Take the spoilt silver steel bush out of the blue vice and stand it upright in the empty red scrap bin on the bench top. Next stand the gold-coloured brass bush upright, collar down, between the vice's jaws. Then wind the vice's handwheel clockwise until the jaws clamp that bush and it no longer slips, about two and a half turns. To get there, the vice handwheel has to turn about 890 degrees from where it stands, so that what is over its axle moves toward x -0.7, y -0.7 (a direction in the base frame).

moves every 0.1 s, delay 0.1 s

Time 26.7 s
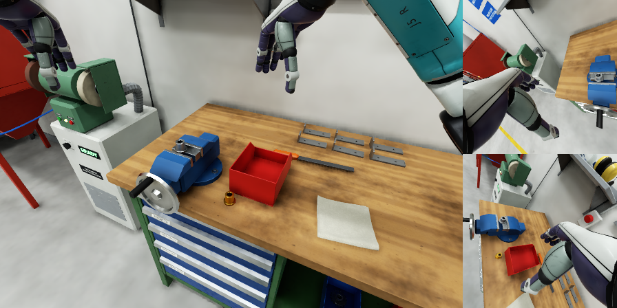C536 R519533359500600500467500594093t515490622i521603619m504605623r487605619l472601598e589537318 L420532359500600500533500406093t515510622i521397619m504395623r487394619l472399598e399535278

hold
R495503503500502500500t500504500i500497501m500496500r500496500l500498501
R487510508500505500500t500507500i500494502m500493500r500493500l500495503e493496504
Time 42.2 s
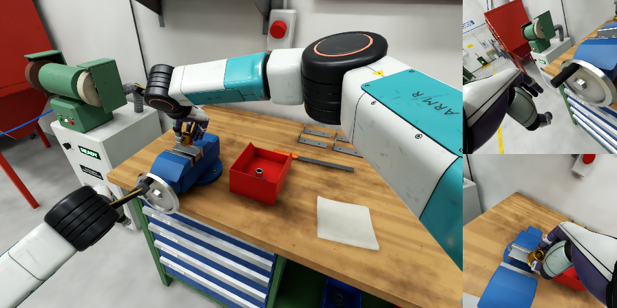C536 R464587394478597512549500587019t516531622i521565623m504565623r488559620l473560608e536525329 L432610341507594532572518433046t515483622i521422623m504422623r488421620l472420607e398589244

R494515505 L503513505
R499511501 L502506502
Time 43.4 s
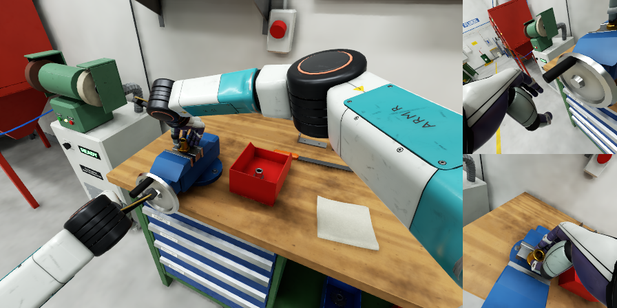C536 R461595396477597511544500590019t515531622i522564623m504565623r488559620l473560608e532530329 L433615343506594534575518436046t515483622i521422623m504422623r488421620l472420607e401591244

R500502499
hold
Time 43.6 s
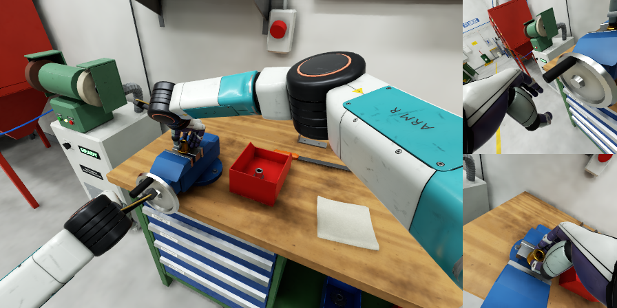C536 R461596396477597511544500590019t515531622i522564623m504565623r488559620l473560608e532531329 L433615343506594534575518436046t515483622i521422623m504422623r488421620l472420607e401591245

hold
hold
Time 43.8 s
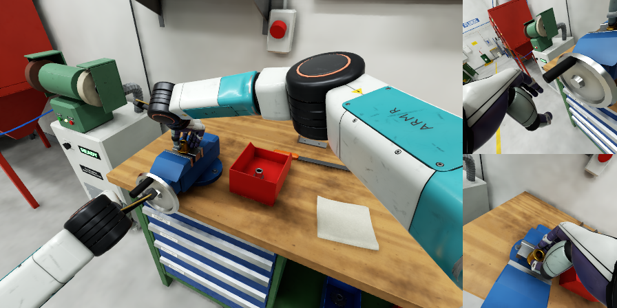C536 R461596396477597511544500590019t515531622i522564623m504565623r488559620l473560608e532531329 L433615343506594534575518436046t515483622i521422623m504422623r488421620l472420607e401591245

hold
Rt501510497i499494499m500495499 L503500504
R500499500t500499500i500499500m500499500 L505500508
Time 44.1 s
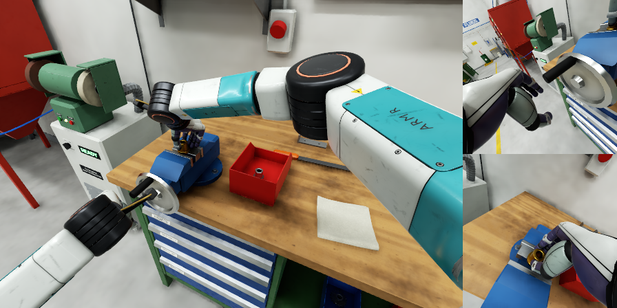C536 R461596396477597511544500590019t515531622i522564623m504565623r488559620l473560608e532531329 L433615343506594534575518436046t515483622i521422623m504422623r488421620l472420607e401591245

Ri500501500m500501500r500501500l500501500 L507500512
R501498500 L507500514
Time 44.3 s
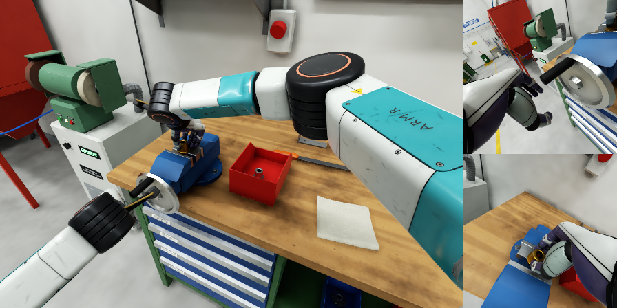C536 R461596396477597511544500590021t515530622i522565623m504565624r488559620l473560608e532531329 L434615345506594534575518436046t515483622i521422623m504422623r488421620l472420607e402592246

Rt500500499i500501500m500502500r500502500l500502500 L508501515
R500496499i500501500r500502500l500502500 L508501515
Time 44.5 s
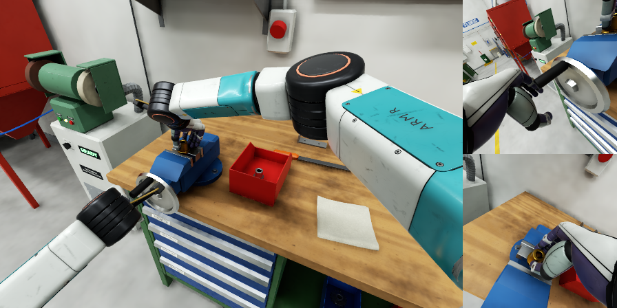C536 R461596396477597511544500590023t515528622i522566623m504566624r488559620l473561608e532531329 L436615348506594534575518436046t515483622i521422623m504422623r488421620l472420607e404592249

R500491499t500495500i500505500m500505500r500506500l500506500 L507500513
R500484500t500492500i500508500m500507499r500511500l500512500 L505501510
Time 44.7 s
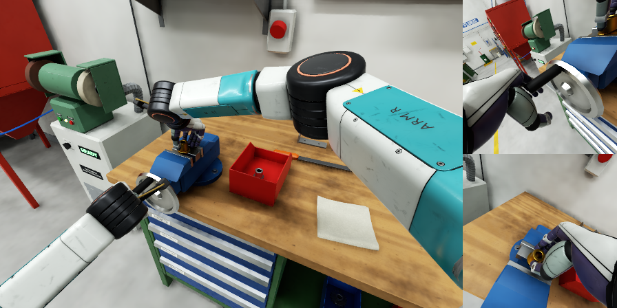C536 R461595396477597511544500590024t515528622i522567623m504567624r488560620l473562608e532531329 L438616351506594534575518436046t515483622i521422623m504422623r488421620l472420607e406592252

R500477499t500490500i500511500m500509499r500510500l499515499 L505501508
R500474499i499508500m500507499r500513500l500513499 L505501508
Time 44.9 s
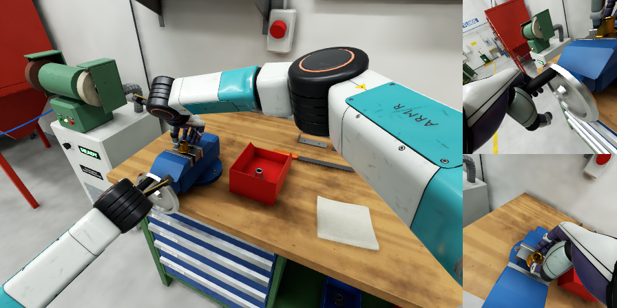C536 R461592396477597511544500590031t515525622i522570623m504571624r488565620l473567608e533529329 L439616354506594534575518436046t515483622i521422623m504422623r488421620l472420607e408592254

R501478500t500496500i499504500 L504501508
R501485500 L503501506
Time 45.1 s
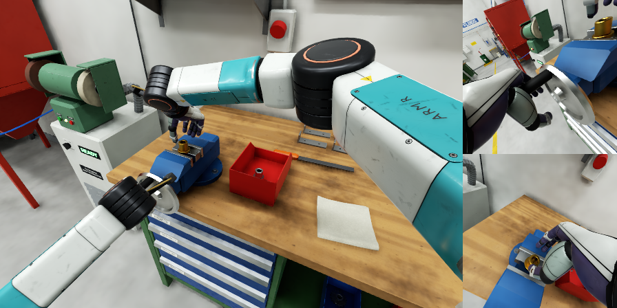C536 R461586396477597512544500590043t515519622i522577623m504576623r488572620l472577607e533526329 L440616356506594534575518436046t515483622i521422623m504422623r488421620l472420607e410592255

R500492500 L502501503
R500497499
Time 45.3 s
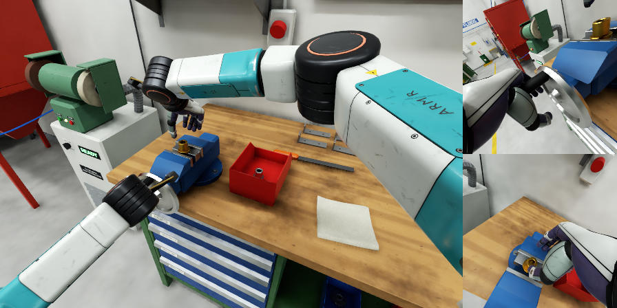C536 R461583396477597511544500590045t515518622i521578623m504578623r488578620l473580607e534525328 L440617357506594534575518436046t515483622i521422623m504422623r488421620l472420607e411592256

hold
hold
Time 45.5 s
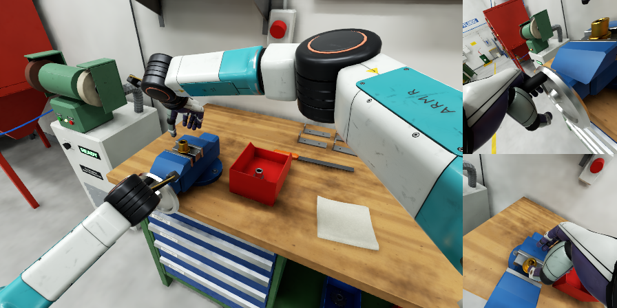C536 R461582396477597511544500590046t515517622i521578623m504578623r488578620l473580607e534524328 L441617357506594534575518436046t515483622i521422623m504422623r488421620l472420607e411592257

Li500499500
Lt515492501i501489499m500496501r500499500
Lt539474495i502468493m500482501r499489500l499496499
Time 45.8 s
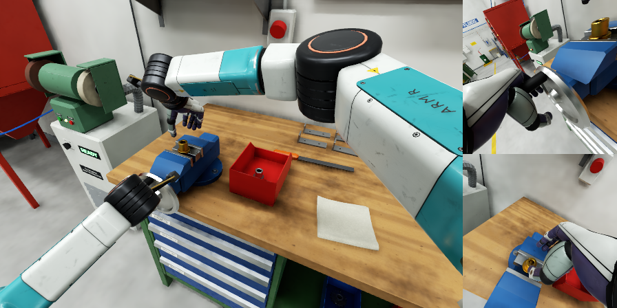C536 R461582396477597511544500590046t515517622i521578623m504578623r488578620l473580607e534524328 L441617357506594534575518436046t515483622i521422623m504422623r488421620l472420607e411592257

Lt552452480i504452482m500450492r498473497l496488497
Lt539437463i505451473m500437477r496449482l491472486
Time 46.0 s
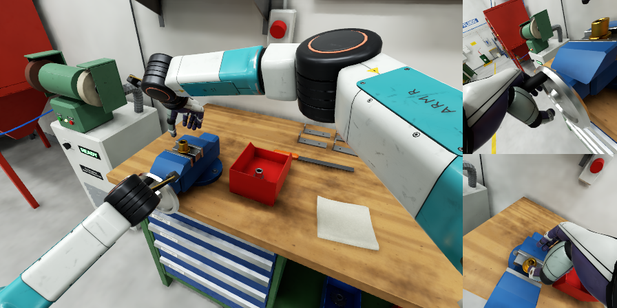C536 R461582396477597511544500590046t515517622i521578623m504578623r488578620l473580607e534524328 L441617357506594534575518436047t530476623i522411622m504417624r487419620l472420607e411592257

L502498503t515426451m500449475r496450475l490468480
Lt509433453l492472478
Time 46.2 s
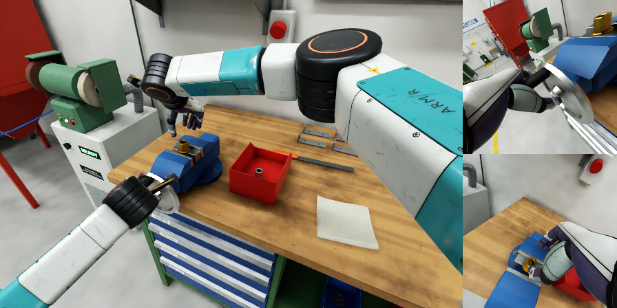C536 R461582396477597512544500590046t515517622i521578623m504578623r488578620l473580607e534524330 L440618356506595532574518435072t549464623i525377608m504378618r486394617l468408603e410592257

Lt509441456m500496496r499490492l497489489
Lt520467465i499514511m500510509
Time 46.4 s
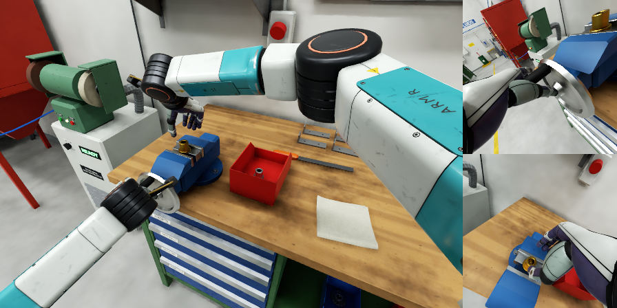C536 R461582396477597512544499590046t515517622i521578623m504578623r488578620l473580607e534524330 L440619355506595531573517434065t546439616i527363596m504353601r483364599l462386589e410592256

Lt513473475i497561521m500547524r501522516l500507506
Lt506483482i494596496m501594507r504572518l504537518
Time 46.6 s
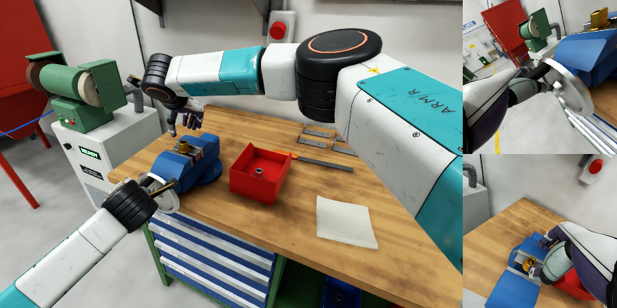C536 R461582396477597512544499590046t515517622i521578623m504578623r488578620l473580607e534524330 L440619355505595531572518434062t546437615i527364598m504356603r483363598l462383585e410592256

Lt495492487i494587471m501603470r507601486l514572506
Lt490505493i496549461m501573456r508587458l518578479
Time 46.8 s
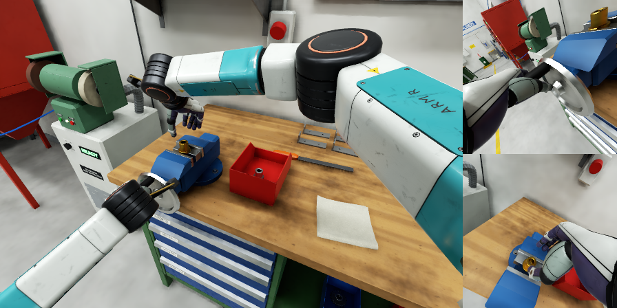C536 R461582396477597512544499590046t515517622i521578623m504578623r488578620l473580607e534524330 L440619355505595531573518434007t545430609i524417617m504398624r484386613l462392593e410592256

Lt491509501i498515478r505546453l511555464
L501497505500499498500t494511503i499505488r502512477l507521472
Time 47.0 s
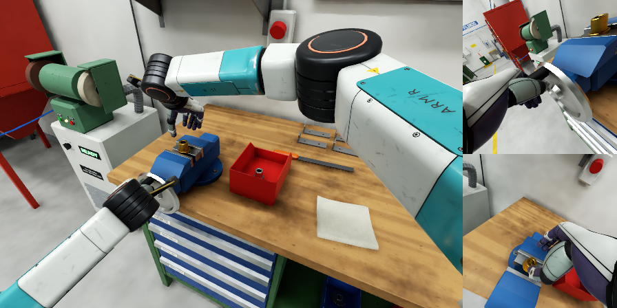C536 R461582396477597511544500590046t515517622i521578623m504578623r488578620l473580607e534524329 L440617356506594534574519435000t538427601i520464586m505464593r490461597l473449597e410592256

Lt497506501i499503493m500502492r500502491l506504486
R500497499 L503500498t498503499m500501493l501500495
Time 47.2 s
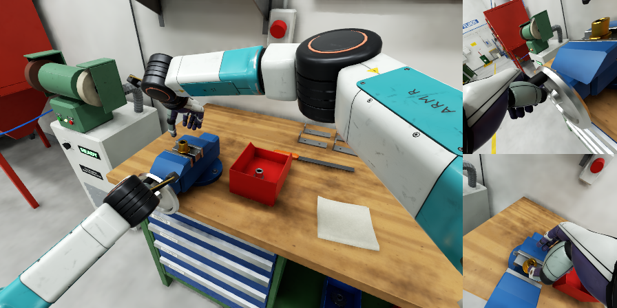C536 R461582396477597511544500590046t515517622i521578623m504578623r488578620l473580607e534524328 L440617357506594534574519436000t534432602i519467579m505470581r492473573l480471570e411592256

R502489500 L511502494t502500499r500501497l501501497e502501501
R505479498 L522507489r500501497l502500498
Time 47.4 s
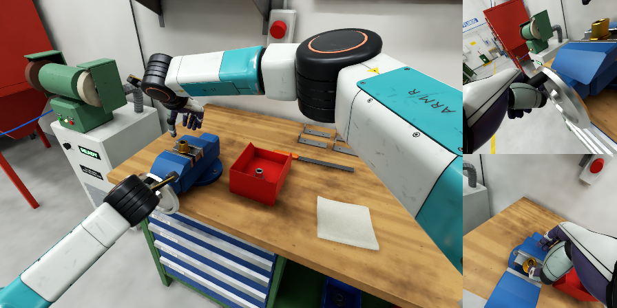C536 R461582396477597511544500590046t515517622i521578623m504578623r488578620l473580607e534524329 L441617357507594534575518436000t532436602i519469574m505471576r491473571l480471566e411592257

R515473493 L530518486t501499500
R527474487 L534533485
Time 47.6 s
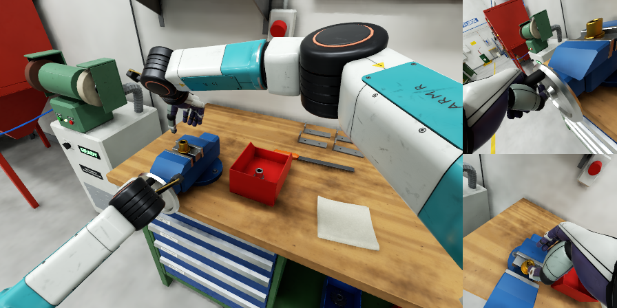C536 R462578396477597512544500590046t515517622i521578623m504578623r488578620l473580607e536522328 L445618355507594534575518436000t534435601i518468575m505471574r492474570l480471565e412593256

R538480485 L525547490e516516491
R543488483 L508554498t500500501l501500500e510513490
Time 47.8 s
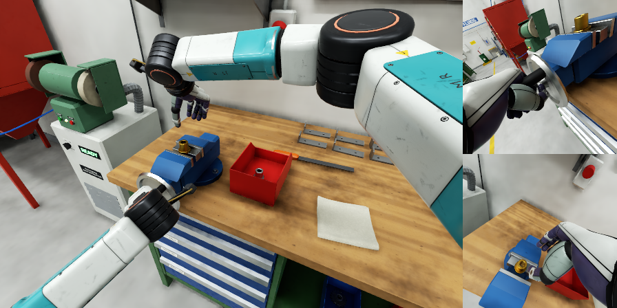C536 R468572393477597512544499590046t515517622i521578623m504578623r488578620l473580607e542518329 L452624352507594534575518436000t535435601i518468575m505471574r492474569l481471564e416596256

R543492481 L488551506i501500499e504507492
R543492481 L474543512e498502495
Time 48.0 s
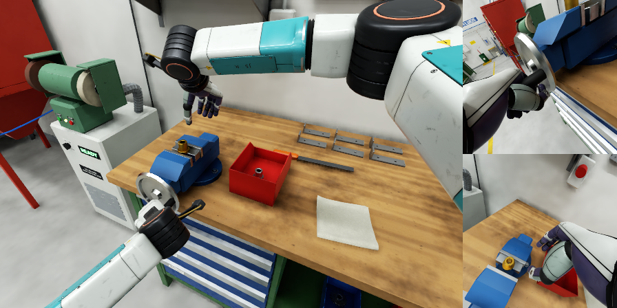C536 R477569390477597512544499590046t515517622i521578623m504578623r488578620l473580607e553515328 L454635352507594534575518436000t535435601i518468575m505471574r492474569l481472564e418599253

R542492482 L459527519e491495500
R538494484 L450510523e485489505
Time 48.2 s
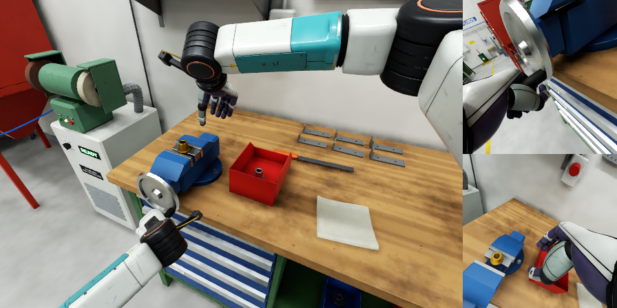C536 R486567386476596512544499590046t515517622i521578623m504578623r488578620l473580607e563514326 L450645354506594534574519436000t536436602i519468575m505471574r492474569l481472564e419600253

R528495488 L450489523t498498499e481484507
R520497491 L457473520i500500499e479481508
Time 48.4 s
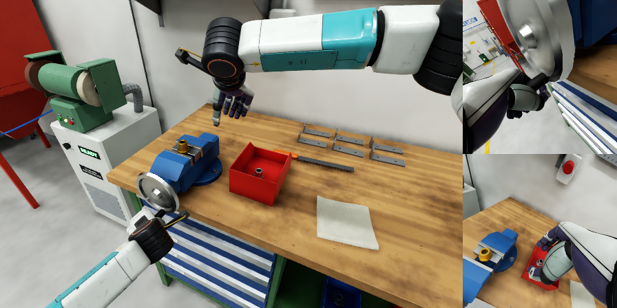C536 R495565382477596512544499590046t515517622i521578623m504578623r488578620l473580607e573513323 L440648359506594534574519436000t536436602i519468575m505471574r492474569l481472564e416598253

R510498495 L469458515t498498498i500500499
L485447508
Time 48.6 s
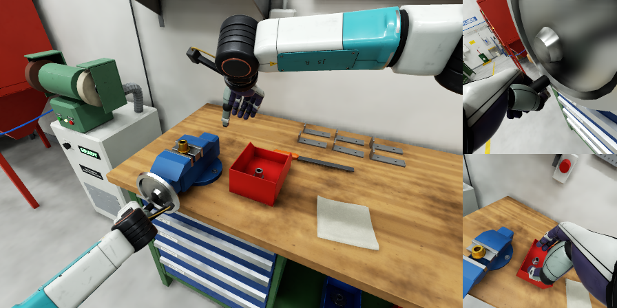C536 R500565380477597512544500590046t515517622i521578623m504578623r488578620l473580607e577513322 L431644363506594534575518436000t535436602i519468576m505471574r492474569l481472564e412594255

L505445498t499499499
L522449490t500501500i501501497e494490506
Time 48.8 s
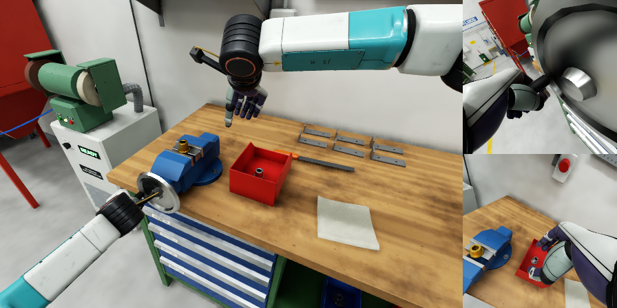C536 R501565379477597511544500590046t515517622i521578623m504578623r488578620l473580607e579513321 L427633365507594534575518436000t535435601i518467576m505471574r492474569l481472564e409590256

L536463484i501501497e502497506
L543479480i501501496e510504505
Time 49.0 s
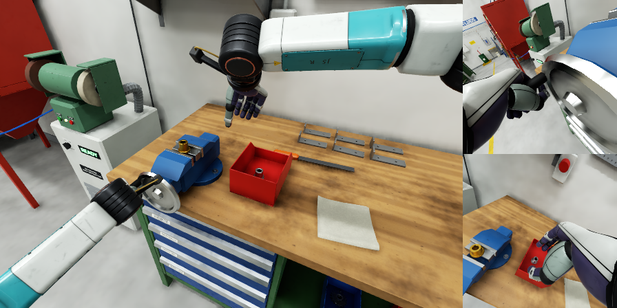C536 R501565380477597511544500590046t515517622i521578623m504578623r488578620l473580607e578513321 L431622363507594534575518436000t535435601i518468576m505471574r492474569l481472564e407588257

L547500477
L547518478
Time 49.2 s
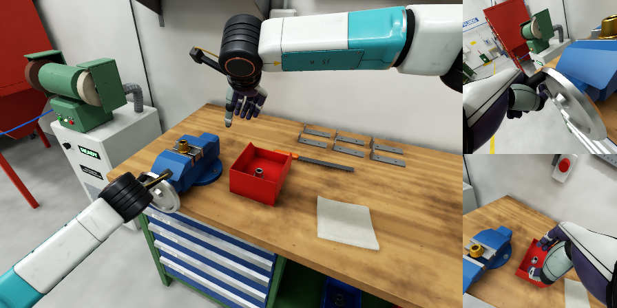C536 R501565380477597511544500590046t515517622i521578623m504578623r488578620l473580607e578513321 L439617359507593535575518436000t535435601i519468575m505471574r492474569l481472564e409589258

L539536483i501501496
L525549489t500500501i500501498e518517492
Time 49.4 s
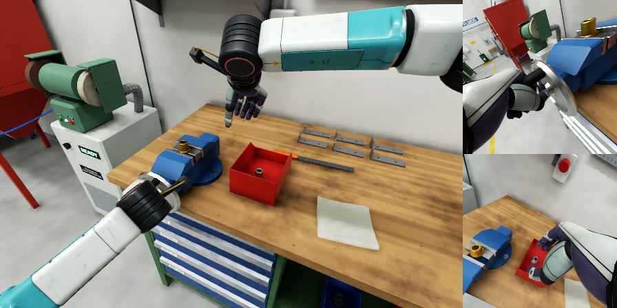C536 R500565380477597511544500590046t515517622i521578623m504578623r488578620l473580607e578513322 L449620355507593535575518436000t535435600i519468575m505471574r492474569l481472564e413593258

L506555498i500500499e511512491
L490552506t499500501i499500500e505508493
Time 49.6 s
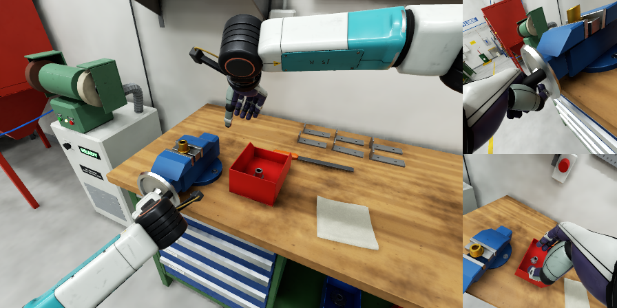C536 R500565380477597511544500590046t515517622i521578623m504578623r488578620l473580607e578513322 L454629352507594534575518436000t535435600i519468574m505471574r492474569l481472564e417596256

L473542512
L458529519
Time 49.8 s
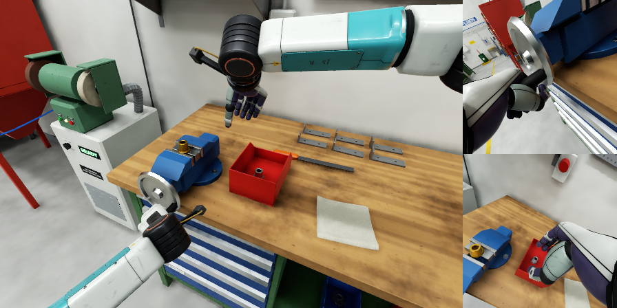C536 R500565380477597511544500590046t515517622i521578623m504578623r488578620l473580607e578513322 L453640354506594534574519436000t535436601i518468575m505471574r492474569l481472564e418598255

L450508523
L452490522t499498500
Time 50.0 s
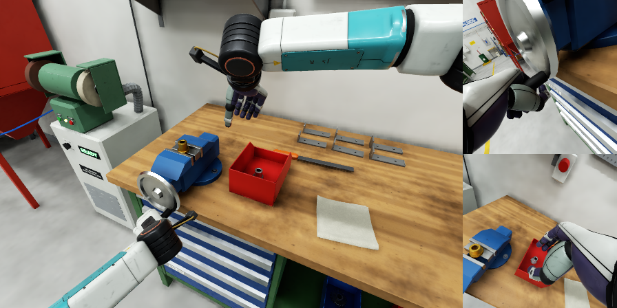C536 R500565380477597511544500590046t515517622i521578623m504578623r488578620l473580607e578513321 L445647357506594534574519436000t535436602i518468575m505471574r492474569l481472564e417598254

L460473519e479480508
L470458515t499497500e478478508
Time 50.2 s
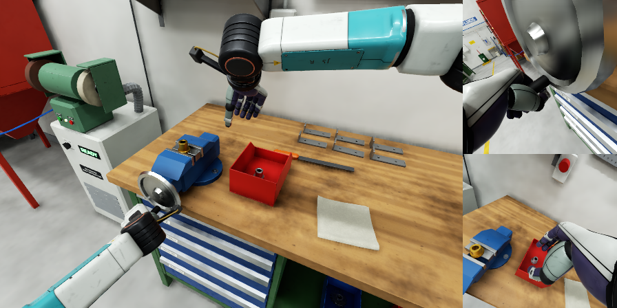C536 R500565380477597511544500590046t515517622i521578623m504578623r488578620l473580607e578513321 L435646362506594534574518436000t535436602i518468575m505471574r492474569l481472564e414595256

L487448507e482481506
L505445498t498498499e488486505
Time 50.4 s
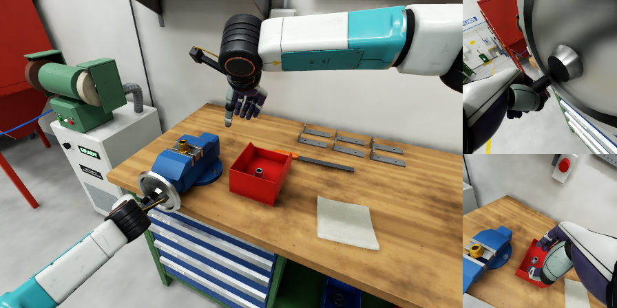C536 R500565380477597511544500590046t515517622i521578623m504578623r488578620l473580607e578513321 L428638365506594534575518436000t535436602i518467577m505471574r492474569l481472564e410590257

L524452489t500500499i501501496e495492505
L536463483
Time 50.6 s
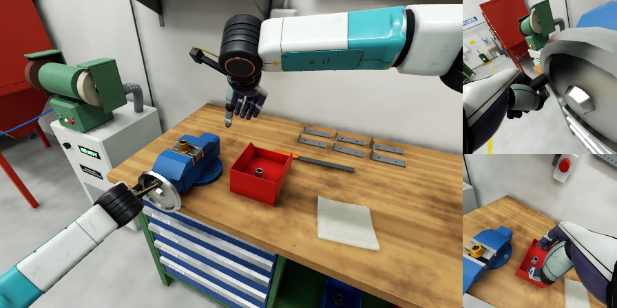C536 R501565380477597511544500590046t515517622i521578623m504578623r488578620l473580607e578513321 L429627365507594535575518436000t535435602i518467577m505471574r492474569l481472564e407587258

L543482479t501501499i501501496
L548500477i501501496
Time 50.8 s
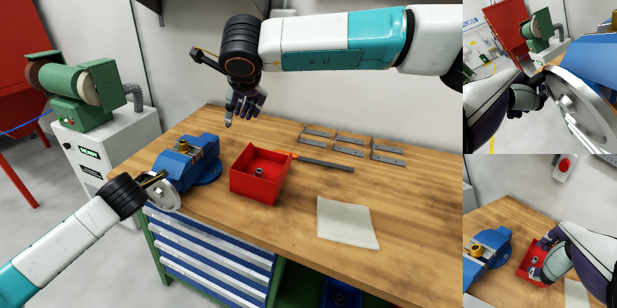C536 R500565380477597511544500590046t515517622i521578623m504578623r488578620l473580607e578513321 L435618362507593535575518436000t535435602i518467576m505471574r492474569l481472564e407586259

L547520478t500501500
L539537482i501502496e521518495
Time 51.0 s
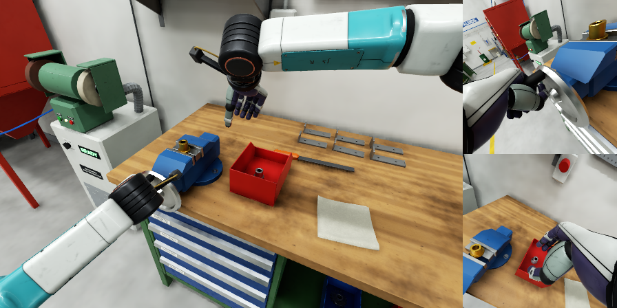C536 R501565380477597511544500590046t515517622i521578623m504578623r488578620l473580607e578513322 L445617358507593535575518436000t535434600i519467575m505471574r492474569l481472564e410589259

L523550490t500501502i501501497e517516493
L506555498i500500499e512514491
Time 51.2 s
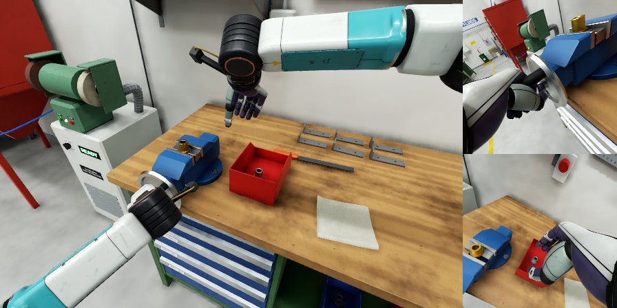C536 R500565380477597511544500590046t515517622i521578623m504578623r488578620l473580607e578513322 L453624354507593535575518436000t535434599i519468574m505471574r492474569l481472564e414593259

L489552506t499501502i499500500e506509493
L473544513t499500502e500503496
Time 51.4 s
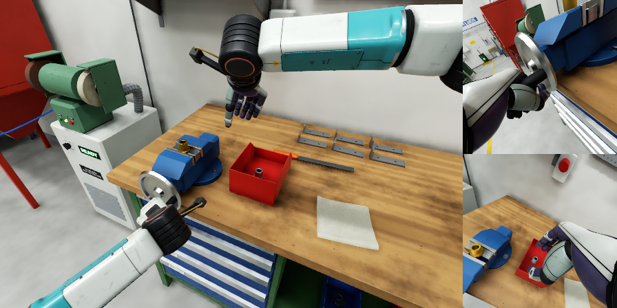C536 R500565380477597511544500590046t515517622i521578623m504578623r488578620l473580607e578513322 L455635354507594534575518436000t535435600i519468575m505471574r492474569l481472564e417596257

L457528519e492495500
L449510523e486489503
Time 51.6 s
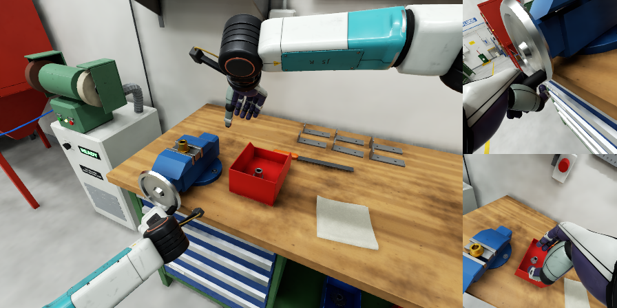C536 R500565380477597511544500590046t515517622i521578623m504578623r488578620l473580607e577513322 L450645356506594535574519436000t535437602i518468575m505471574r492474569l481472564e417597256

L455494520t498497500e484486505
L465483515t498497499
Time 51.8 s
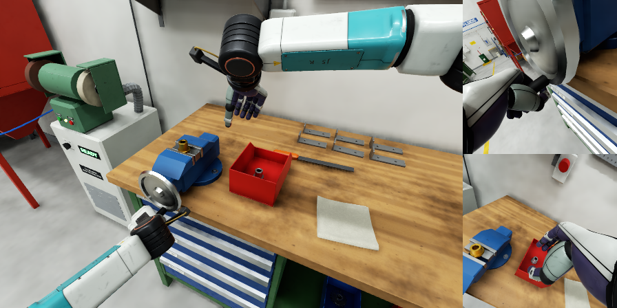C536 R500565380477597511544500590046t515517622i521578623m504578623r488578620l473580607e578513321 L440647361506594535574519436000t535437603i518468575m505471574r492474569l481472564e415595257

L475477511
L484478507t499497498i500500498
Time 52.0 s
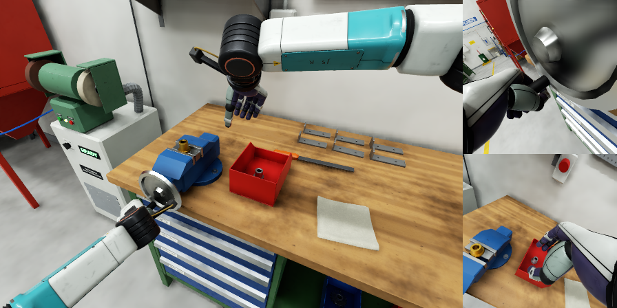C536 R500565380477597511544500590046t515517622i521578623m504578623r488578620l473580607e578513321 L432644364506594535574519436000t535436604i518467576m505471574r492474569l481472564e412592258

L493485502t499497498
R501499499 Lt499497498i500501497
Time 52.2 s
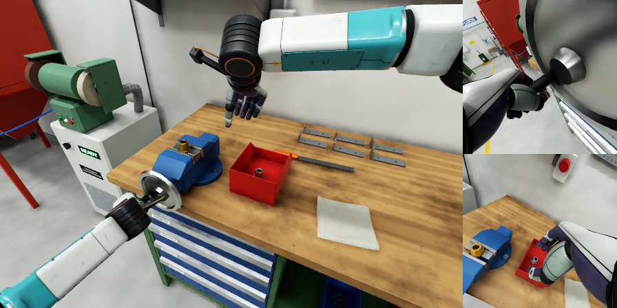C536 R500565380477597511544500590046t515517622i521578623m504578623r488578620l473580607e578513321 L429640366507594535575518436000t534436603i518467576m505471574r492474569l481472564e410590258

Lt499497498i501501497
hold
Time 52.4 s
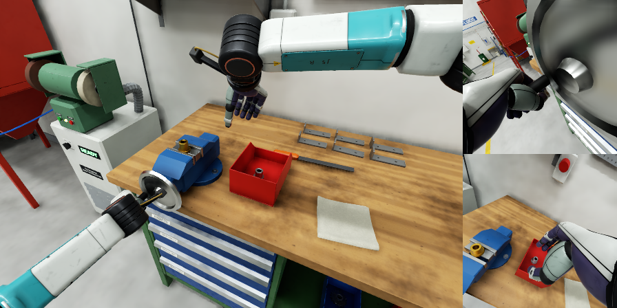C536 R501565380477597511544500590046t515517622i521578623m504578623r488578620l473580607e578513321 L428638366507594534575518436000t534435602i518467576m505471574r492474569l481472564e409589258

L500496500t500499498i501501496
L499486501t501501499i501502496
L498475501
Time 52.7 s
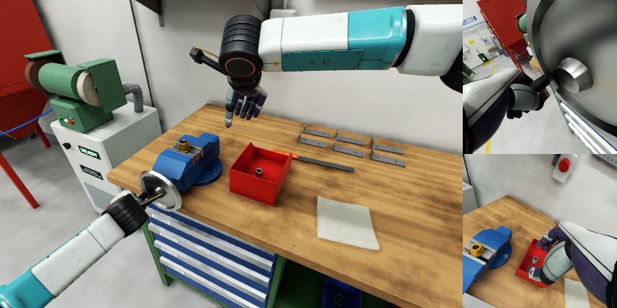C536 R501565380477597511544500590046t515517622i521578623m504578623r488578620l473580607e578513321 L428638366507594534575518436000t535434602i518467576m505471574r492474569l481472564e410589258

L502469500i501502495e491490503
L505471497i501502494e492490504
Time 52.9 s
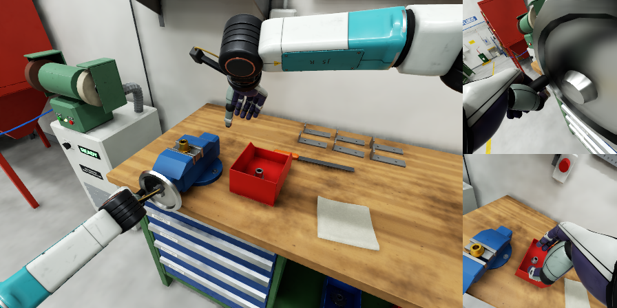C536 R501565380477597511544500590046t515517622i521578623m504578623r488578620l473580607e578513321 L428634367507594534575518436000t536435601i519467576m505471574r492474569l481472564e408588258

L507478497i501502493
Li501503492
